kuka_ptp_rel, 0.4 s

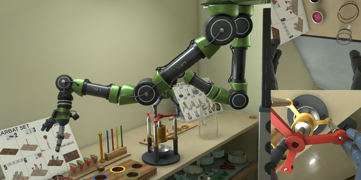R joints -21 -5 128 10 -85 168, 429 -66 249, -1 0 -100, -81 -59 1, 105, tips 0 -60 145, 12 63 146, -12 61 147. L joints 20 45 58 -27 -101 -46, 728 506 275, 47 14 -87, -80 49 -35, 126, tips 0 75 145, 12 -74 147, -12 -74 147. Torso joints 752. Base. Camera -213 1584 744, 44 -88 -20, -90 -43 -5

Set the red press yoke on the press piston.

R: PTP_REL {A1 -0.01, A2 -0.59, A3 -1.16, A4 0.03, A5 1.71, A6 -0.30}
R: GRIP(89.7)
L: PTP_REL {A1 0.00, A2 0.03, A3 -0.07, A4 0.00, A5 0.03, A6 0.02}
